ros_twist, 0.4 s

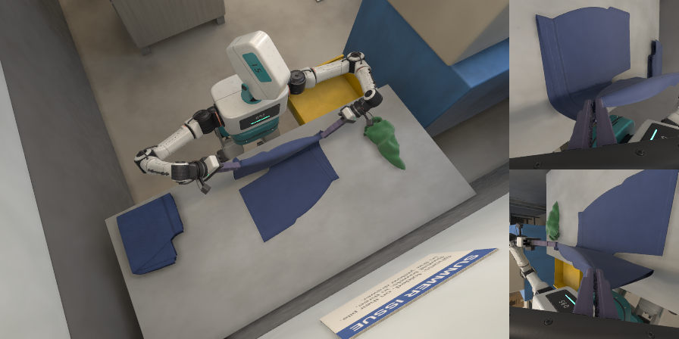R 341 -206 1070, 1 74 -67, -7 -67 -74, 4. L 338 242 949, 0 -75 -66, 6 -66 75, 6. Base. Camera 743 -287 2154, -31 12 -94, 44 90 -2

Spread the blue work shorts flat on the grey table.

right_twist: {linear: {x: 0.088, y: -0.008, z: -0.072}, angular: {x: 0.05, y: 0.39, z: -0.38}}
right_gripper: {position: 0.001}
left_twist: {linear: {x: 0.045, y: 0.001, z: -0.032}, angular: {x: -0.05, y: 0.39, z: 0.36}}
left_gripper: {position: 0.008}
cmd_vel: {linear: {x: 0.000, y: 0.000}, angular: {z: 0.000}}
